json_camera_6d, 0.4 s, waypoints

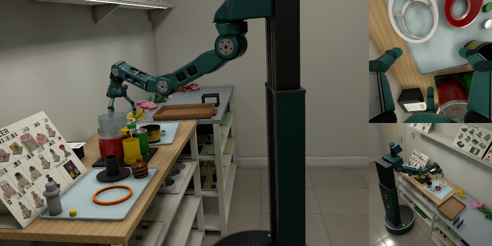R -327 -43 1797, 9 96 27, 62 16 -77, 130, tips 0 -73 153, 63 37 152, -63 37 153. Base. Camera 1320, -9 -96 -26
{"arm": {"position": [-0.327, -0.043, 1.797], "rotation": [0.781, -0.234, 0.579, 0.618, 0.161, -0.769], "gripper": 0.130, "thumb": [0.000, -0.073, 0.153], "index": [0.063, 0.037, 0.152], "middle": [-0.063, 0.037, 0.153]}, "base": [0.000, 0.000, 0.000]}

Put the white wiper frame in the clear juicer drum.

{"arm": {"position": [-0.327, -0.042, 1.797], "rotation": [0.781, -0.233, 0.579, 0.618, 0.159, -0.770], "gripper": 0.130, "thumb": [0.000, -0.073, 0.153], "index": [0.064, 0.037, 0.152], "middle": [-0.063, 0.036, 0.152]}, "base": [0.041, -0.002, -0.099]}
